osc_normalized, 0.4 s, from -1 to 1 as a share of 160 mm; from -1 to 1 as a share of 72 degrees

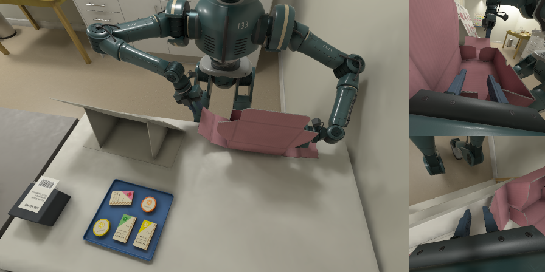R 333 -85 78, 4 39 -92, 2 92 39, 27. L 400 253 74, -3 -98 -20, -99 6 -14, 48. Base. Camera 891 44 738, -54 -10 -83, -16 99 -1

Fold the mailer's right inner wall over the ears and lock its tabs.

[0.007, 0.449, 0.255, -0.151, -0.115, -0.039, -0.20, 0.000, 0.000, 0.000, 0.000, 0.000, 0.000, 0.13, 0.000, 0.000, 0.000]
